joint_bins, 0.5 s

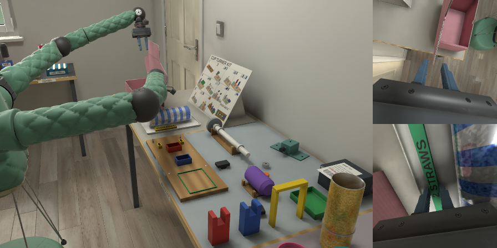R joints 98 13 -97 87 -81 79 -107, 788 168 18, 0 11 -99, 0 -99 -11, 22. L joints 112 58 -94 60 118 -106 -81, 851 631 281, 0 -41 -91, -100 0 0, 30. Torso joints 459. Base. Camera 398 -1324 643, 32 86 -40, 94 -35 -2

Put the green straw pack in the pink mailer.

131 128 131 128 131 132 128 44 128 128 128 128 128 128 128 69 128 128 128 128
